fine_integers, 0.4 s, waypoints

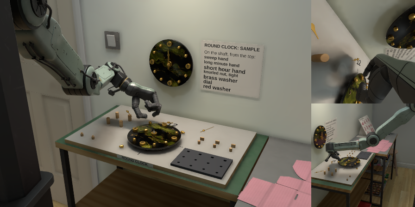R 684 -137 924, -52 -42 -74, 63 -78 0, 10, tips 22 35 128, 24 77 130, 8 53 90, -13 48 80. Base. Camera -572 -467 1517, 90 22 -38, 23 -97 -2
68393,-13688,92417,25734,9144,-9899,1045,2209,3531,12824,2352,7719,13037,790,5252,8990,-1349,4848,8006,0,0,0

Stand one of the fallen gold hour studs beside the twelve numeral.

68378,-13804,89715,25937,8662,-9924,1114,2207,3522,12825,2329,7658,13054,785,5334,8955,-1425,4848,7964,-1,0,-1
